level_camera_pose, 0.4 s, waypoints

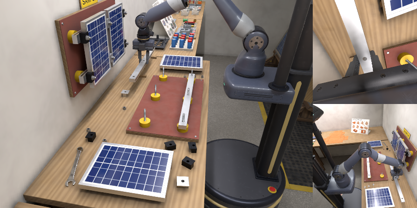R -67 520 1318, 0 100 1, 98 1 -19, 30. Base. Camera 604, 0 52 86, 100 -1 0
R483630580500600501598501481030 B500500500

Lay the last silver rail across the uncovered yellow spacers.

R491626544500600500598500481022
